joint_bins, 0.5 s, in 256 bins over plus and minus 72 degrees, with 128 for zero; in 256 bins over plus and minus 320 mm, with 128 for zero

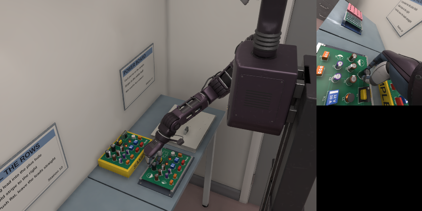R joints 24 34 -65 94 33 -38 8, 401 -30 849, 1 3 -100, 64 77 3, 10, tips 13 22 104, 13 52 105, 5 38 53, -9 36 47, -18 35 43. Torso joints 839. Base. Camera 63 790 1792, 29 -76 -59, -94 -33 -3

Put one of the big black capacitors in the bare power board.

128 128 128 128 128 128 128 58 128 125 128 128 132 128 128 127 131 128 128 130 128 128 129 128 128 128 128
